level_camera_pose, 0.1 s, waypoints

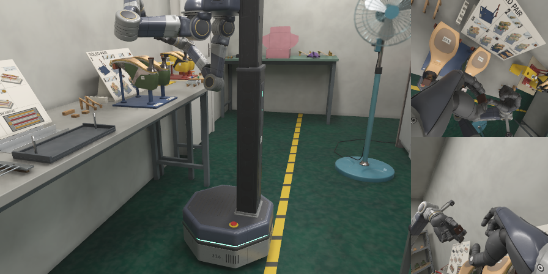R -262 3 1755, -42 7 -90, -69 -67 28, 27, tips 16 17 107, 16 76 107, 6 44 74, -10 40 66, -21 39 60. L -285 -29 1681, 49 26 83, 46 -89 1, 18, tips 14 -30 124, 23 -63 126, 6 -63 125, -10 -42 56, -22 -41 51. Base. Camera 1203, -1 32 95, 100 3 0
R434501689458507410431433528027t500500500i500500500m500500500r500500500l500500500 L429493670549526583546411501018t500500500i500500500m500500500r500500500l500500500 B500500500

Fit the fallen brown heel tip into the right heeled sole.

R436504695463532413434425501027 L429493670549527583546411502004t502483495i499509497m499508497r500501501l501502501 B500501500
